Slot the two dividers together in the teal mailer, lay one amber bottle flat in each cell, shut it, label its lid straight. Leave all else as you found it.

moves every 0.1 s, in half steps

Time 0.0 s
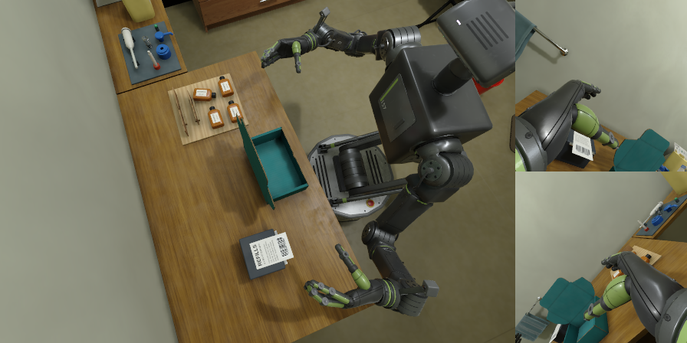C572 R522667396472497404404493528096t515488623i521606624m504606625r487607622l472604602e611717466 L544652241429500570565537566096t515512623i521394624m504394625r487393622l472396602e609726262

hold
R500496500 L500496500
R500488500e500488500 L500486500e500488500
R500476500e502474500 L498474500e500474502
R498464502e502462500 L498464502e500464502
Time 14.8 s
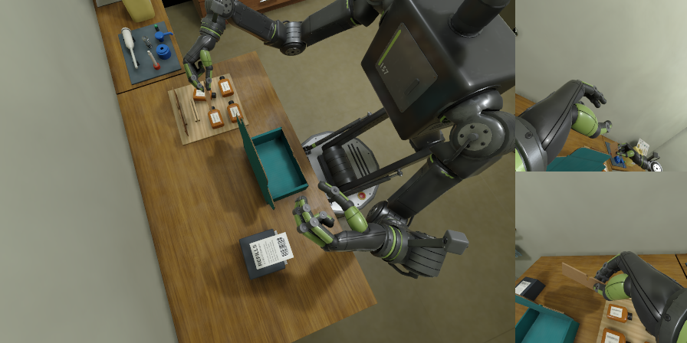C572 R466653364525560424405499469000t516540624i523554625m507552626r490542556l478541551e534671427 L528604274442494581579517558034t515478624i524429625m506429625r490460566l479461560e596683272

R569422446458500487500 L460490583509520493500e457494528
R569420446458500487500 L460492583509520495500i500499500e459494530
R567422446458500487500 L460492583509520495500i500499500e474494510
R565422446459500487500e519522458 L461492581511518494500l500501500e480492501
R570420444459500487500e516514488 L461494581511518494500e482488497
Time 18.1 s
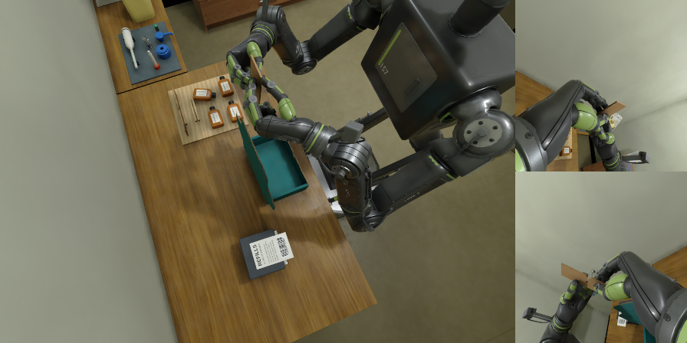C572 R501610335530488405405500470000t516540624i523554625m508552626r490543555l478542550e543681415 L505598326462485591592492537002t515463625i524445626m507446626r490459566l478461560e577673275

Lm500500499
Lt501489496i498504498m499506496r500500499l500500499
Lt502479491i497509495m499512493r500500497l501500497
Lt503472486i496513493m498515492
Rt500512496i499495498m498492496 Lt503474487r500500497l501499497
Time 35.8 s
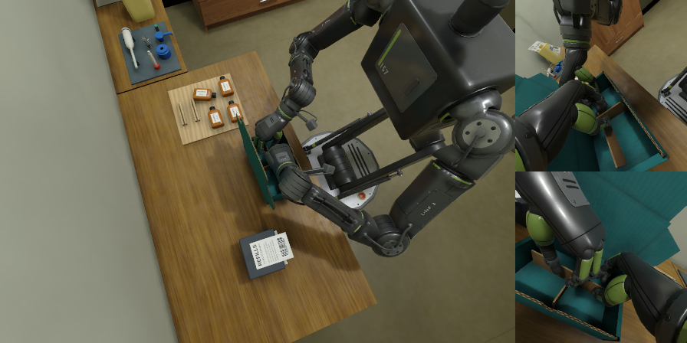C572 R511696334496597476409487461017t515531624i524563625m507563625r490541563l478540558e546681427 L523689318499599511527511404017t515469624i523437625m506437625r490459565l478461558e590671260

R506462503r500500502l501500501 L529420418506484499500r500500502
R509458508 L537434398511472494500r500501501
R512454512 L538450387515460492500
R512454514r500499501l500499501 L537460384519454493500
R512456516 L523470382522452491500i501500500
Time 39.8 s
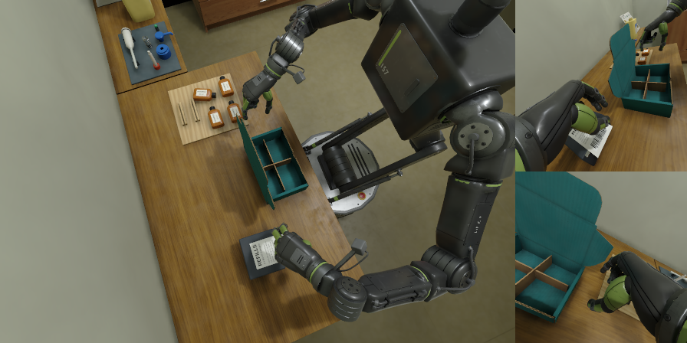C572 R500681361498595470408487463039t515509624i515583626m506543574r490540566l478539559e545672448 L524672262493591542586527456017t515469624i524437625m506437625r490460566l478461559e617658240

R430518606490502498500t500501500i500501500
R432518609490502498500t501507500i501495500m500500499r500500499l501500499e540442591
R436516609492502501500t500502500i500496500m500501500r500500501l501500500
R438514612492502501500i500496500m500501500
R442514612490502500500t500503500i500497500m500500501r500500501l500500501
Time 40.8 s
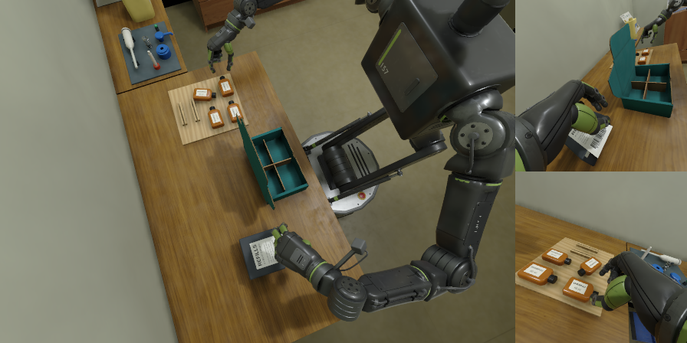C572 R468693414498590456407482469027t515518624i515576626m506543574r490540566l479539560e559649478 L524672262493591542586527456017t515469624i524437625m506437625r490460566l478461559e617658240

R501534504
R504512499500500500500
hold
R502498498
Rt500504500i500496500
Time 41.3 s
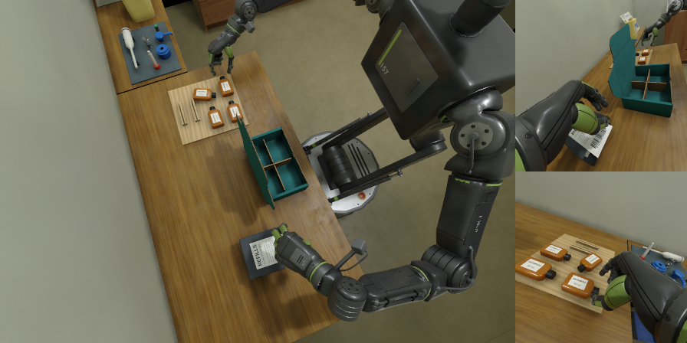C572 R468696414498590456407482469027t515518624i515576626m506544575r490540566l479539560e559651477 L524672262493591542586527456017t515469624i524437625m506437625r490460566l478461559e617658240

R502512500t500505500i500494500 L502498500
R502530500498500498500t500505500
R502538498t500504500i500494500
R502534500t500504500i500494500
R502522500500500500500t500504500i500494500
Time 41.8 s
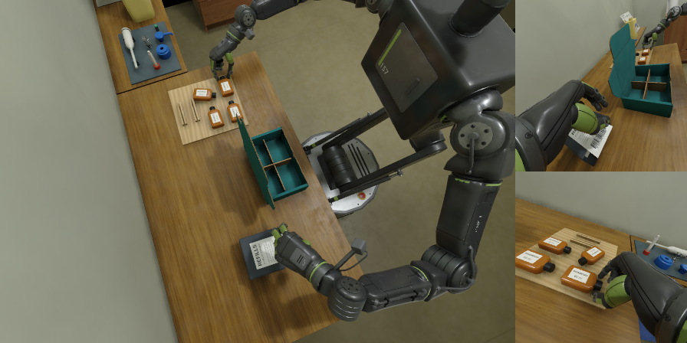C572 R468704414499589455406483469016t515525624i515567626m506544575r490540566l479539560e560655474 L524672262493591542586527456017t515469624i524437625m506437625r490460566l478461559e617658240

Rt500504500i500494500
Rt500504500i500494500
Rt500505500i501494500
Rt500505500i501493500
Rt500505499i501493498l500500499
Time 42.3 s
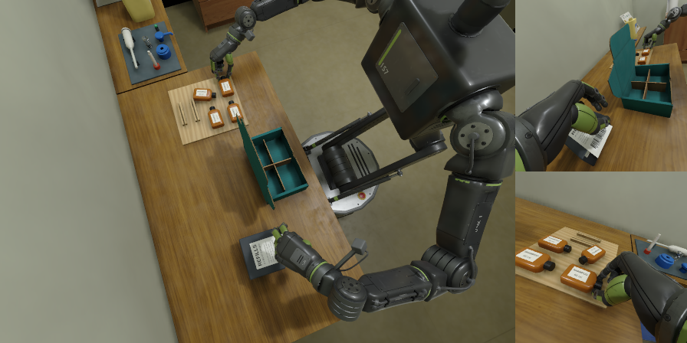C572 R468705414499589455407483469009t515529625i516561627m506544575r490540566l479539560e560656474 L524672262493591542586527456017t515469624i524437625m506437625r490460566l478461559e617658240

Rt502521493i504478491m500500497r500501498l500500498
Rt504536483i507465480r500500497l501500497
Rt505542479i507461476m500500497r500500497
Rt506542478i506460475m500500497r500500497l501501497
Rt507541479m500500497r500500497
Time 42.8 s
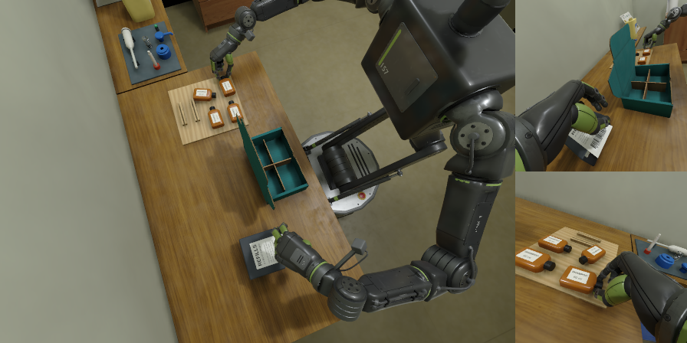C572 R468705414499589455406483469006t514531624i516560626m506544570r490540562l479539556e560656474 L524672262493591542586527456017t515469624i524437625m506437625r490460566l478461559e617658240

Rm500500497r500500497l501500498
R502496500m500500497r500500497l500500498
R502478500
R502452498m500500497r500501497l500500498
R511434483
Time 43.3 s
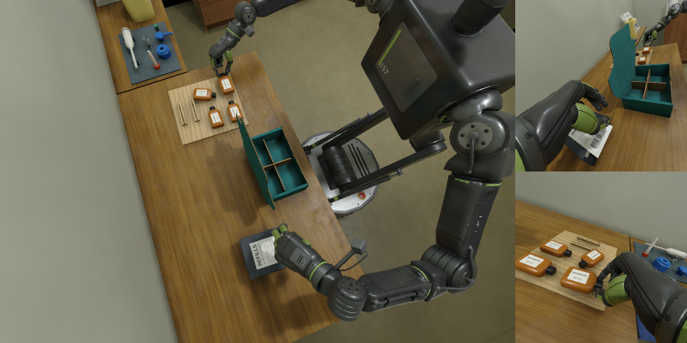C572 R469699413499589455406483469006t514531624i516560626m506544566r490541558l479540553e559654475 L524672262493591542586527456017t515469624i524437625m506437625r490460566l478461559e617658240

R524430461502500500500t508540479m500500497l500501498
R543446432506500499500
R555462410507500497500m500501498r499501499
R561470398506500499500
R561474398506502499500m500501499r499501499l500501499
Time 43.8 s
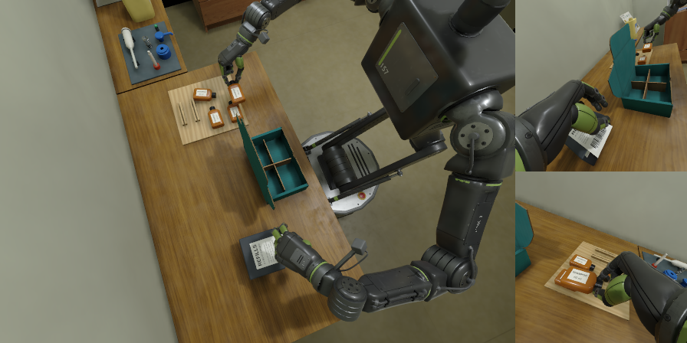C572 R482687392499592461406486468006t514531624i516560626m506545564r490542556l478541552e558651476 L524672262493591542586527456017t515469624i524437625m506437625r490460566l478461559e617658240

R561474398508502499500
R561472398508502499500
R561472398508502499500
R561474398509500497500
R559476398508500499500
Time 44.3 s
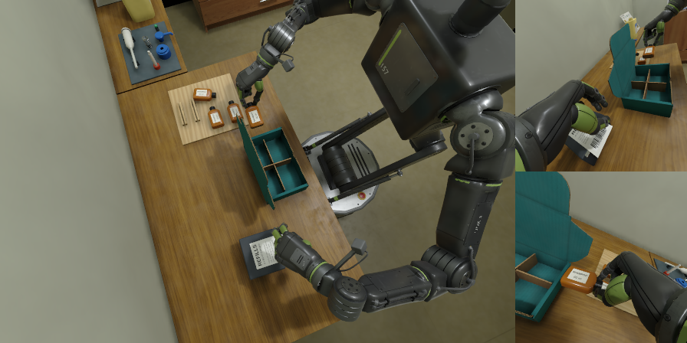C572 R496681368500595468406489468006t515531624i516560626m507545563r490542556l478542551e548666458 L524672262493591542586527456017t515469624i524437625m506437625r490460566l478461559e617658240

R555480397508502501500
R552486393507502505500
R544494388509500509500
R534502386510500512500
R529508385512500516500
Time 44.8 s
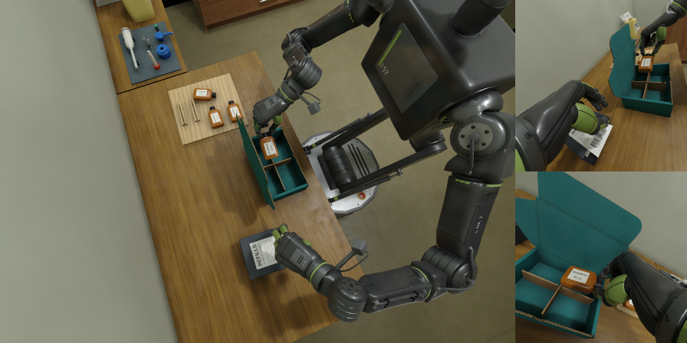C572 R510679335491597477407484468006t515531624i516560626m507545563r490542556l478542551e538675424 L524672262493591542586527456017t515469624i524437625m506437625r490460566l478461559e617658240

R524514390511498520500
R518516398509498520500e495496402
R513512419506500515500e498492423
R509506443502500511500e501494445
R507502471501500506500
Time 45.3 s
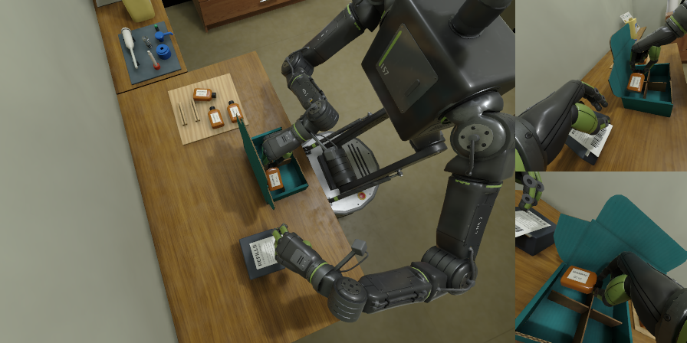C572 R513682313478596483410474466006t515531624i516560626m507545563r490542556l478542551e537675400 L525672261493591542586527456017t515469624i524437625m506437625r490460566l478461559e617658240

R503500492
hold
hold
hold
Rt509540479i509460476r500501500
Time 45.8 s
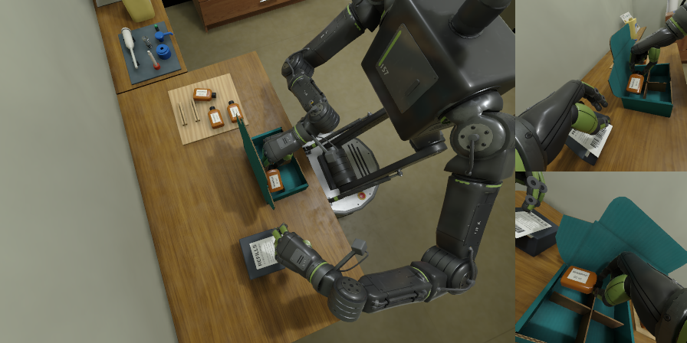C572 R514683312477596484410473466006t515531624i516560626m507545563r490542556l478542551e537675399 L524672262493591542586527456017t515469624i524437625m506437625r490460566l478461559e617658240

R500504502502500500500
R492524501506500503500
R490540500507500505500
R492548501505502505500
R496546499t503540479
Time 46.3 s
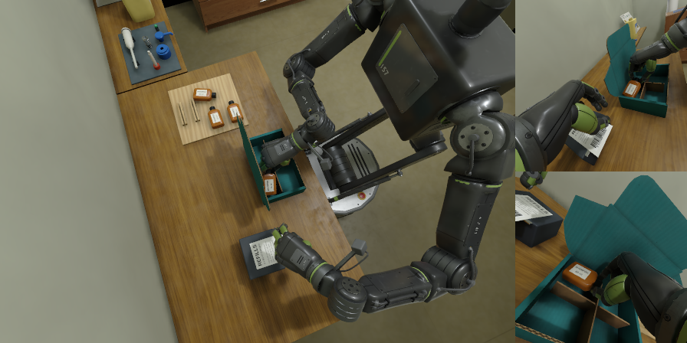C572 R511692312474596488411472465006t520531624i516560626m507545563r490543556l478542551e539676400 L524672262493591542586527456017t515469624i524437625m506437625r490460566l478461559e617658240

R500536498
R502524498500500500500
R502510500
hold
Rt501540479
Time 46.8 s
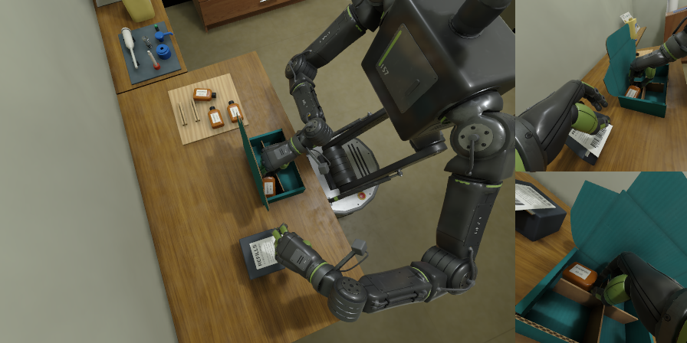C572 R512697311474596489411472465006t520531624i516560626m507545563r490543556l478542551e541678400 L525672262493591542586527456017t515469624i524437625m506437625r490460566l478461559e617658240

hold
Rt500526490i505473488
R502496502t501505499i501495499
Rt501498500i500502500
Rt501497500i499504500
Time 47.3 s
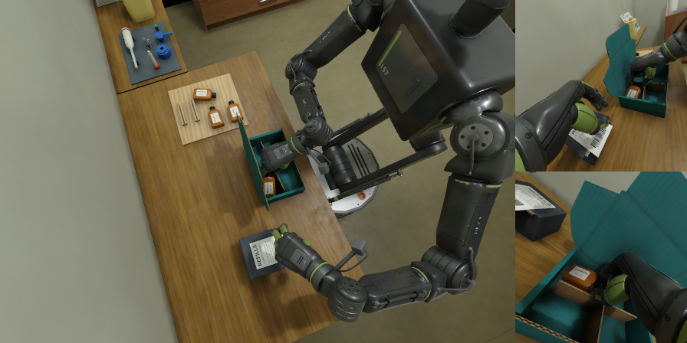C572 R512697311474596489410472465010t519529624i516562626m507545563r490543556l478542551e541678400 L524672262493591542586527456017t515469624i524437625m506437625r490460566l478461559e617658240

R502488502t500493499i499508499m500500502r500499501l500499501
R502466502t498485500i500516499m500501504r500497503e487486492
R504444511t497489500i500513499m500499505r500498506l501498505e481480493
R507428533501498496500t497494500i500507500m500498507l501499504
R506438562499498492500m500498507
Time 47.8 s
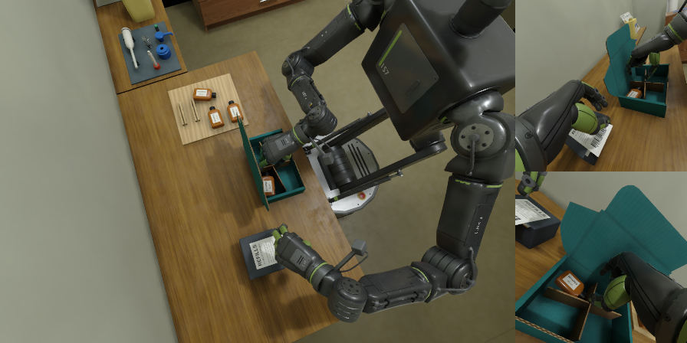C572 R512684316476596488410473465028t517517624i515577625m507544570r490540562l478540555e538675400 L524672261493591542586527456017t515469624i524437625m506437625r490460566l478461559e617658240

R499466595496496487500t498501500r500500502l501499503
R491494618496494485500r500500502e500504613
R486502625497494483500r500500502l501499503e506496629
R481504620494496485500m500500501r500500502l500500502e516486630
R468506614494496487500r500500502e522474631
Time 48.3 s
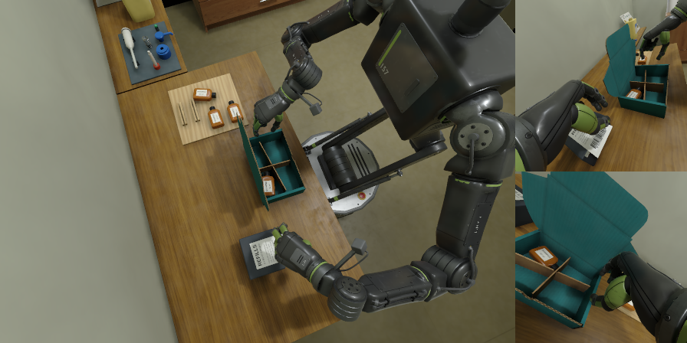C572 R508683346490598483409484462027t515518624i515576625m507543574r490540565l479539559e538674430 L524672262493591542586527456017t515469624i524437625m506437625r490460566l478461559e617658240

R452506610494498489500r500500502
R434506599493500491500
R416510584491500494500
R402510567490502498500
R394510558489504502500
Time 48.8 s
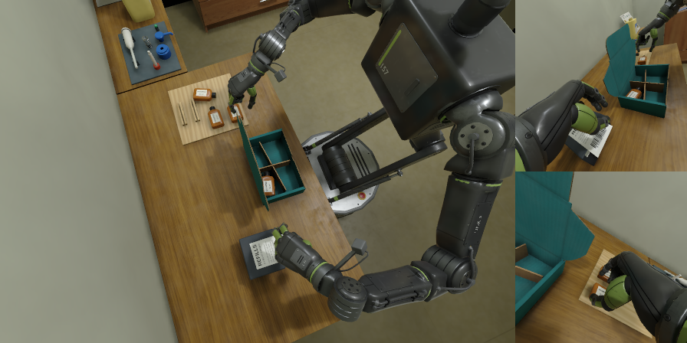C572 R486686368496597476408487463027t515518624i515576625m507543574r490540566l479539559e543664456 L524672262493591542586527456017t515469624i524437625m506437625r490460566l478461559e617658240

R391510551489506502500
R395512548491506503500
R402516545491504505500
R423524536491504505500
R461536518
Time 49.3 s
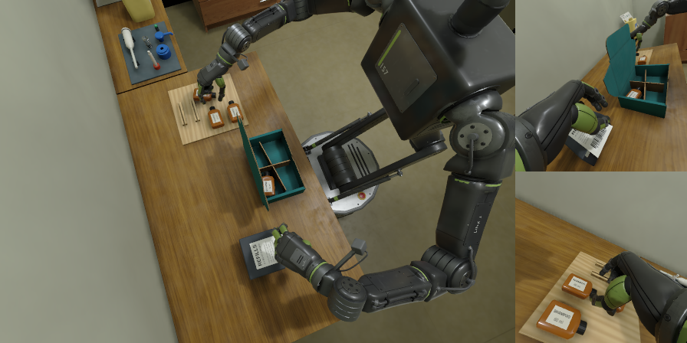C572 R461691379493594468407482468027t515518624i515576625m507543574r490540566l479539559e541661456 L524672262493591542586527456017t515469624i524437625m506437625r490460566l478461559e617658240

R489538504
R502522500
R502504500
R502498498
hold
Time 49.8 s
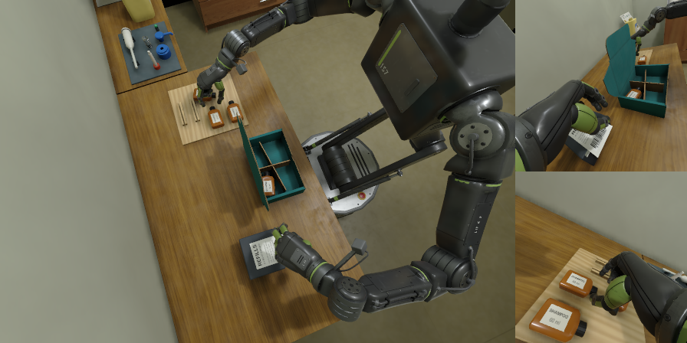C572 R460696379493594468407482468027t515518624i515576625m507543574r490540566l479539559e542663455 L525672262493591542586527456017t515469624i524437625m506437625r490460566l478461559e617658240

R502506500t500505500i500495500
R502522500500500498500
R500536498i500495500
R500538500t500504500i500495500
R502530500t500504500i500495500
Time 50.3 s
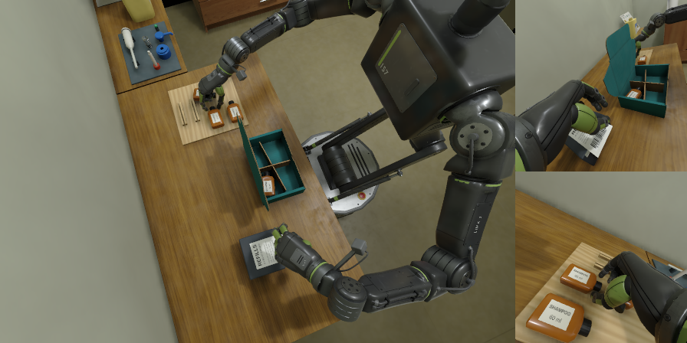C572 R460703379494595468407483468018t515523624i515570625m507543574r490540566l479539559e543665454 L524672262493591542586527456017t515469624i524437625m506437625r490460566l478461559e617658240

R502516500i500495500
Rt500504500i500495500
Rt500504500i500495500
Rt500504500i500495500
Rt500504500i501495500
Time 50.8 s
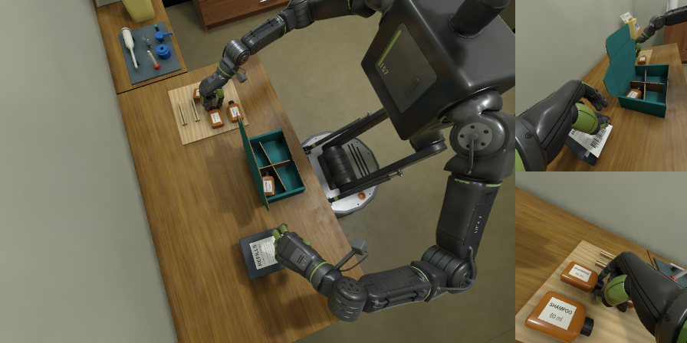C572 R460705379494595468407483468010t515528624i515563626m507543574r490540566l479539559e543666453 L524672262493591542586527456017t515469624i524437625m506437625r490460566l478461559e617658240

Rt500504500i501494500
Rt501511497i502488496m500500499r500500499
Rt503527490i505473488m500500497r500500497l500501498
Rt505540480i508462477l501500497
Rt505540479m500500497r500500497l501501497
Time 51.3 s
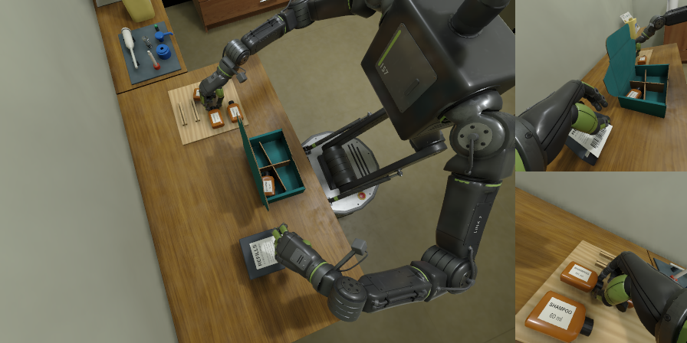C572 R460705379494595468407483468006t516531624i516560625m507544572r490540563l479539557e543666453 L524672262493591542586527456017t515469624i524437625m506437625r490460566l478461559e617658240

Rt504537483i507466481m500500497r500500497l501501498
Rt502529488i505472487m500500497l501501498
R502488502t501520493i503479492m500500497r500500497l500500498
R502464502t501520493i503481492m500500497l500500498
R510440500i504480492m500500497r500501497l500500498
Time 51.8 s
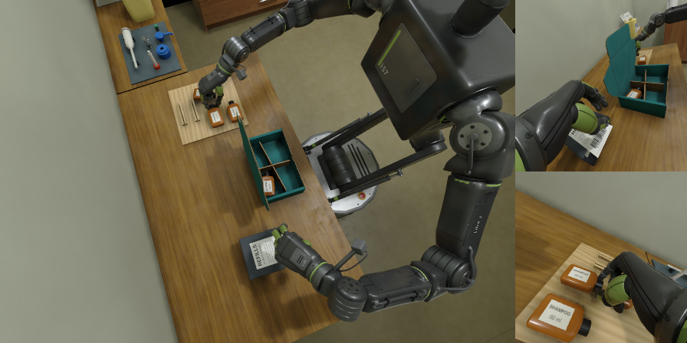C572 R460700379494595468407483468006t515531624i515561626m507544567r490540560l479540554e543665454 L524672262493591542586527456017t515469624i524437625m506437625r490460566l478461559e617658240

R531426495504500499500e493474519
R556426491509500497500t503521493i504478491m500500497r500501497l500501498e497474522
R585436485512500498500t504525490i504474488m500500497e505480521
R604448480515502496500t505529488i504470485r500501498e506488515
R613450478515502496500t506533485i506466482m500501498l500501499
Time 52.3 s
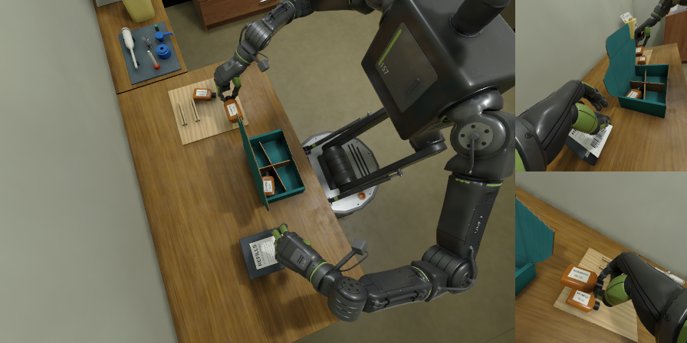C572 R480683376495597478406487468006t514531624i515560625m507544563r490542557l478541552e543660459 L525672262493591542586527456017t515469624i524437625m506437625r490460566l478461559e617658240

R608456469517500497500t506537482i508464480r500501499
R601466449518502501500t507540479i509461476r499501499
R583480424517504505500
R557496400517504511500
R532510388514504516500t507539480i509460476
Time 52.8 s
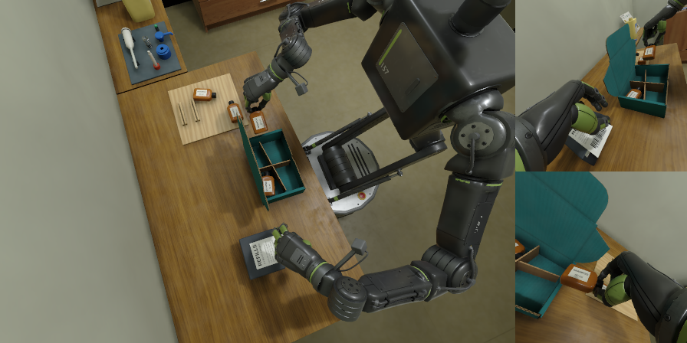C572 R501678358488599493406486469006t515532624i515561625m507545563r489543556l478542551e535665442 L524672262493591542586527456017t515469624i524437625m506437625r490460566l478461559e617658240

R518520387511504518500e470526372
R510520402510504516500e479514391
R505514428508504513500e489506417
R503508454505502509500t506538481i509461478
R503504480t505534484i508464481
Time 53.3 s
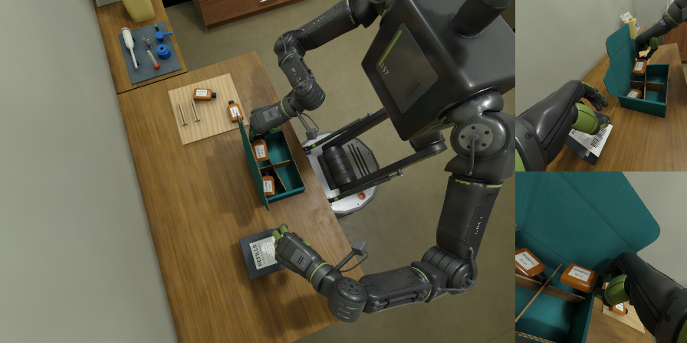C572 R503682337476597502407477470006t516532624i515561625m507545563r489543556l478542551e531669416 L525672261493591542586527456017t515469624i524437625m506437625r490460566l478461559e617658240

hold
R501498504t505538481i508462478
Rt506539480i509460476
hold
hold
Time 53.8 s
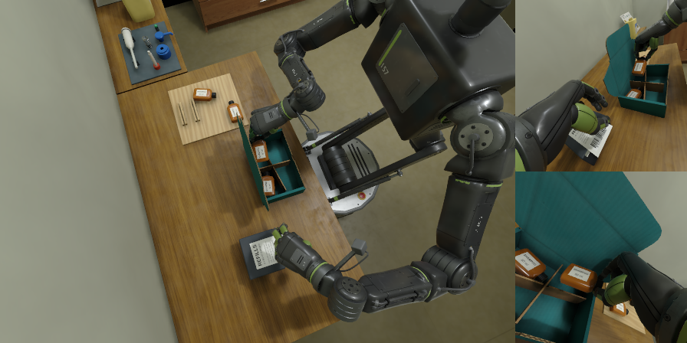C572 R503682337476597501407477470006t516532624i515561625m507545562r489543556l478542551e531669416 L525672262493591542586527456017t515469624i524437625m506437625r490460566l478461559e617658240

R496506497505502505500
R493514491514506512500
R496528487516506515500
R498540488511504510500
R501542492505502505500
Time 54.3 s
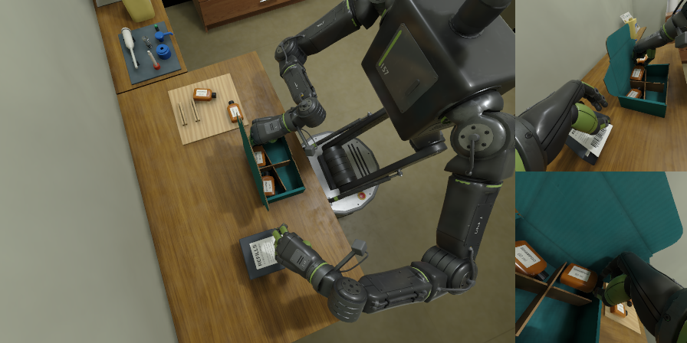C572 R502690334468594512408472471006t515532624i515561625m507545562r489543556l478542551e532670411 L525672261493591542586527456017t515469624i524437625m506437625r490460566l478461559e617658240

R503532494
R502518498
Rt506538481i509461477
Rt505531487i507467484r500501499
Rt504523492i505474489m500501498l500501499
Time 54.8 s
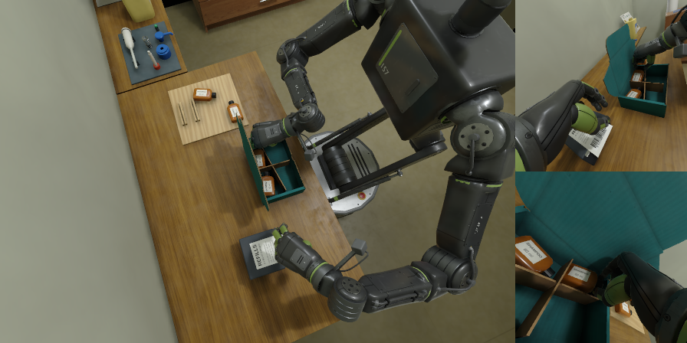C572 R502693334467594512409472471006t515532624i515561626m507545562r490543555l478542551e533672410 L525672262493591542586527456017t515469624i524437625m506437625r490460566l478461559e617658240

Rt503515495i503482493m500501499
Rt501507498i501493498l501500500
R502496502t500501500i500501500m500499501r500499501l500499501
Rt500499500i500503500
Rt500497500i499505500
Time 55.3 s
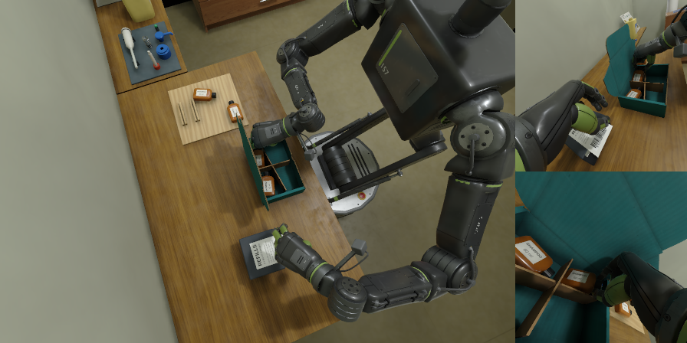C572 R502693334467594512409472471010t515529624i515563626m507545562r490542556l477542551e533672410 L524672262493591542586527456017t515469624i524437625m506437625r490460566l478461559e617658240

R502476502t500488499i499514499m500498503r500500503l500500501e489488494
R504448503t500486499i500514499m500499507r500499504l501497503e482480489
R518434515493500491500t500491500i500509500m500499506r500498507l501498506e485484495
R534436528487498482500m499500506l501499504
R541462547478498470500t500501501m499500506r500500504l501500502
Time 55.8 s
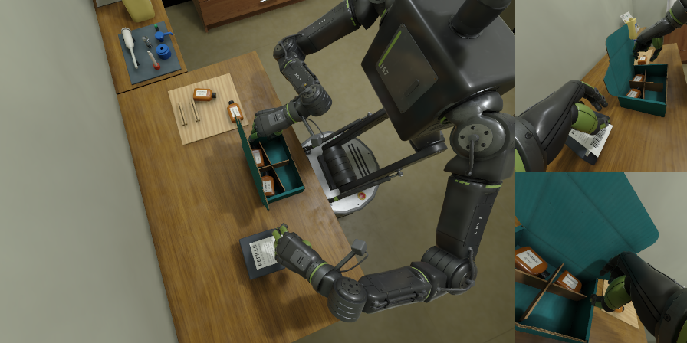C572 R506681336474596507407477472028t515517624i515576625m507543569r490540562l478540556e530669411 L524672261493591542586527456017t515469624i524437625m506437625r490460566l478461559e617658240

R539494563472498461500r500500502l501500502
R509516582468496462500r500500502l500500502
R468522600468496471500r500500502l500500502
R438520608471496481500r500500502l500500502
R423516603475496490500m500500501e548464633
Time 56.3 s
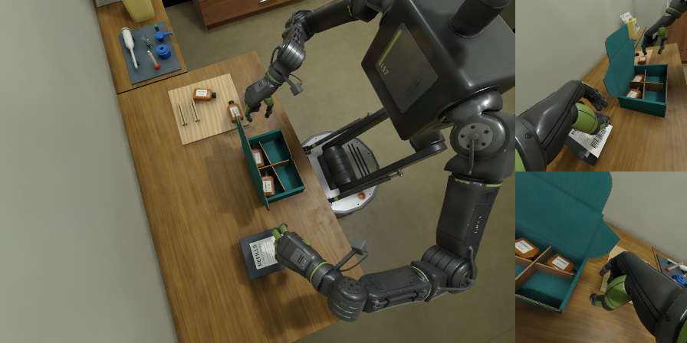C572 R502685360504597478404498471027t515518625i515576626m506543573r490541566l478540559e541672442 L524672262493591542586527456017t515469624i524437625m506437625r490460566l478461559e617658240

R415514600479496495500
R413516598479496495500
R418518594480496497500
R425520587480496497500
R448532559486498498500
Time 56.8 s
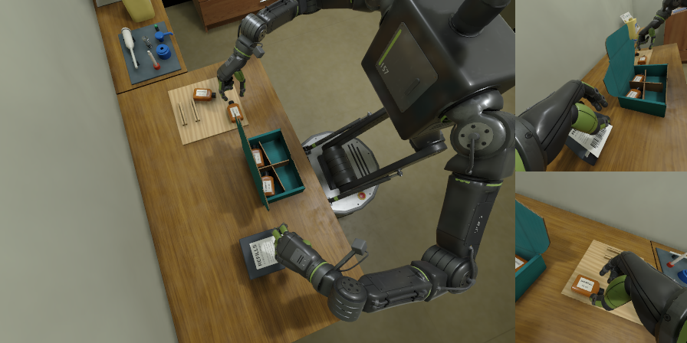C572 R479690384510592461405497468027t515518625i515576626m506543574r490540566l478540559e550661464 L524672262493591542586527456017t515469624i524437625m506437625r490460566l478461559e617658240

R477544527
R497532504
R502512498
hold
hold
hold
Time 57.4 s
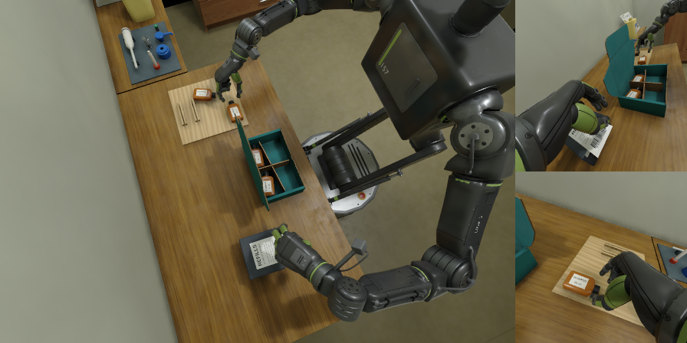C572 R478696385510591460405497468027t515518625i515576626m506543574r490540566l478540559e552662465 L524672262493591542586527456017t515469624i524437625m506437625r490460566l478461559e617658240

hold
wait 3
R502516500498500500500t500506500i500494500
R500534498496500497500
R502540500i500494500
R502534500t500505500i500494500
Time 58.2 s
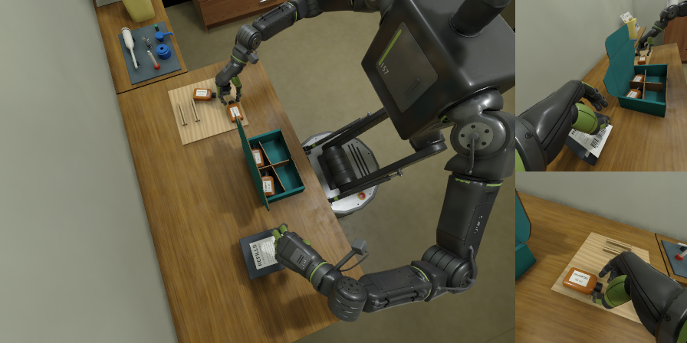C572 R478702385512590459405498468019t515523625i515571626m506543574r490540566l478540559e553664464 L524672262493591542586527456017t515469624i524437625m506437625r490460566l478461559e617658240

R502520500t500505500i500494500
Rt500505500i500494500
Rt500505500i500494500
Rt500505500i500494500
Rt500505500i501493500
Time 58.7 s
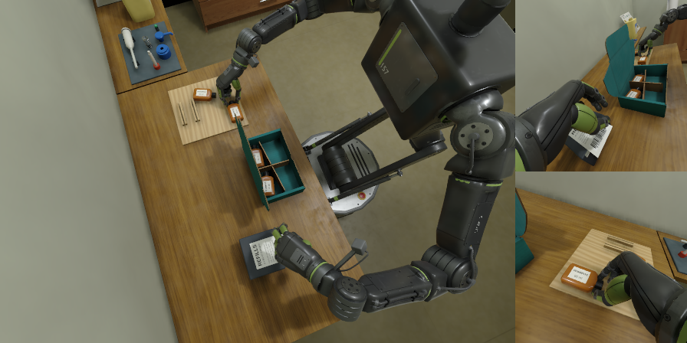C572 R478705385512590459405498468009t515529625i515564626m506543574r490540566l478540559e553665463 L524672262493591542586527456017t515469624i524437625m506437625r490460566l478461559e617658240

Rt500508498i501491498
Rt502523491i504476490m500500498r500500497l501500498
Rt504537482i507464480m500500497
Rt505539480i508463479r500500497l501500497
Rt504532486i506471485m500500497r500500497
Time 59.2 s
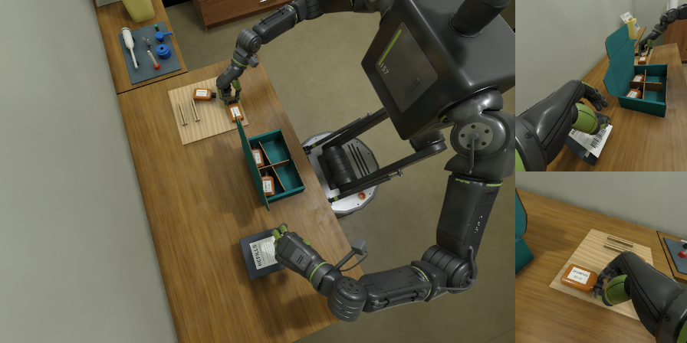C572 R478705385511590459405498468006t515531624i516560625m506543572r490540564l479540558e553665463 L524672262493591542586527456017t515469624i524437625m506437625r490460566l478461559e617658240

Rt503523491i504479491m500500497r500500497l501500498
Rt502519493i503482492m500500497r500500497l500500498
R502494502m500500497r500500497l500500498
R502472502m500500497l500500498
R502448498i503481493m500500497r500501497l500501498
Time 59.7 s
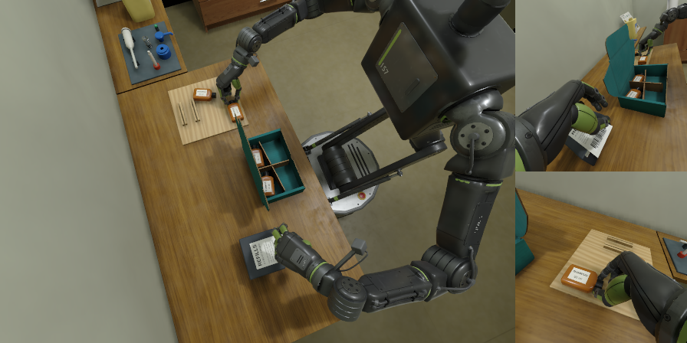C572 R478704385512590459405498468006t515531624i515561625m506544568r490540560l479540554e553664464 L524672262493591542586527456017t515469624i524437625m506437625r490460566l478461559e617658240

R513430484502498500500
R527426468504498499500t503521493i504479492m500500497r500501498l500501498
R547434445509500497500t503525491i505474489r500501498
R563446423511502498500t504529488i506471486m500501498l500501499
R569452414512502498500t504533485i506467483r500501499l500501499
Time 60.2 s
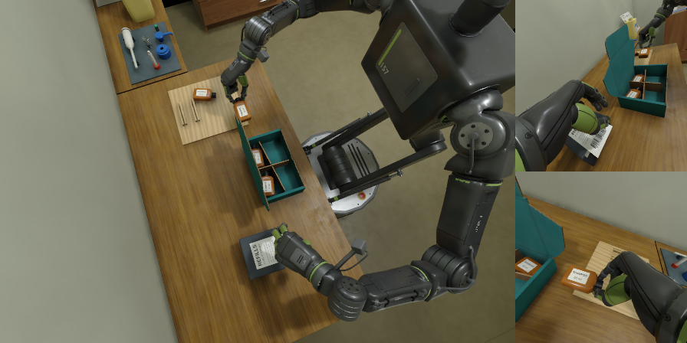C572 R487686374512593464405500468006t515531624i515561625m506544564r490542557l478541551e547663460 L524672262493591542586527456017t515469624i524437625m506437625r490460566l478461559e617658240

R569458410512500498500t505537482i507465481m500501499r499501499
R567468408511500498500t506540479i508462478
R566478405511500498500
R566488403511498498500r500501500
R564498401511498498500t506539480i508461477
